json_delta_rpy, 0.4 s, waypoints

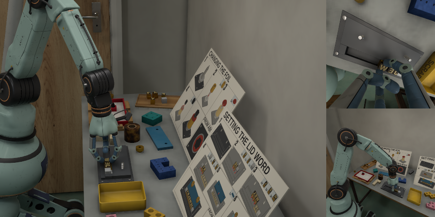R 251 -315 42, 7 -5 -100, -9 -100 4, 25, tips 0 29 102, 14 8 148, -16 5 148. Base. Camera 182 -1805 901, 15 89 -42, 99 -16 1

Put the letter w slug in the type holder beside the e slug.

{"arm": {"position": {"x": -0.4, "y": -1.3, "z": -0.7}, "rotation": {"roll": -0.3, "pitch": 1.0, "yaw": -0.1}, "thumb": {"thumb_x": 0.0, "thumb_y": -0.3, "thumb_z": -0.7}, "index": {"index_x": -0.7, "index_y": -0.4, "index_z": -4.3}, "middle": {"middle_x": 7.7, "middle_y": 8.8, "middle_z": -3.7}}, "base": {"forward": 0.2, "left": 0.0, "turn_left": 0.0}}
